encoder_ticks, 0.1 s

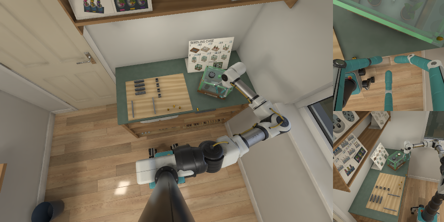R joints 57 80 -62 105 83 -89 153, 473 -534 199, -1 -1 -100, -63 -78 2, 29, tips 0 -21 199, 18 10 199, -18 11 199. Torso joints 502. Base. Camera 30 -23 1161, 36 -5 -93, -17 -99 -1
2699,2954,1348,3238,2992,1040,3784,29,0,-21,199,18,10,199,-18,11,199,502,0,0,2048

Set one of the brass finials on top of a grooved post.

2687,2917,1326,3321,2962,1053,3759,30,0,-22,200,19,10,199,-18,11,199,502,0,0,2048
